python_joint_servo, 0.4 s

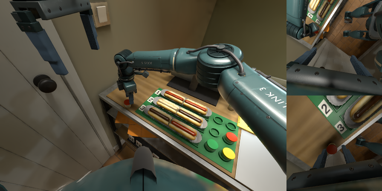R joints 95 -6 -107 58 -76 79 128, 510 70 74, -1 -1 -100, -91 -41 2, 48. L joints 129 39 -88 104 -52 106 -31, 350 140 374, 0 -1 -100, -98 22 0, 110. Torso joints 407. Base. Head 0 44. Camera 111 1 479, 72 0 -70, 0 -100 0
right.servo_j([1.650, -0.104, -1.868, 1.009, -1.329, 1.373, 2.226])
right.gripper.move(0.048)
left.servo_j([2.260, 0.674, -1.540, 1.820, -0.911, 1.848, -0.537])
left.gripper.move(0.110)
torso.move(0.407)
base.move(0.000, 0.000, 0.000)
head.move(0.000, 0.769)

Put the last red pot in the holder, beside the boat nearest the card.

right.servo_j([1.629, -0.143, -1.870, 0.943, -1.335, 1.361, 2.222])
left.servo_j([2.259, 0.674, -1.540, 1.821, -0.913, 1.847, -0.535])
head.move(-0.002, 0.769)
